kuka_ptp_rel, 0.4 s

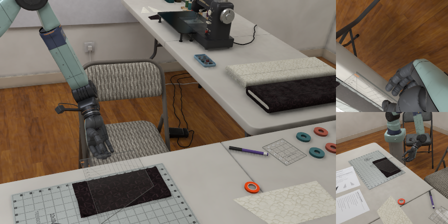R joints -55 52 -9 105 -72 49 -30, 475 188 751, 78 -62 0, 0 0 -100, 15, tips 15 32 124, 21 62 125, 4 62 125, -12 63 121, -27 64 109. Camera 972 -646 1532, -27 80 -53, 92 37 10

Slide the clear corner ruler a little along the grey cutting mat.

PTP_REL {A1 2.51, A2 0.26, A3 0.00, A4 -3.12, A5 2.92, A6 1.71, A7 -3.09}
GRIP(15.4)
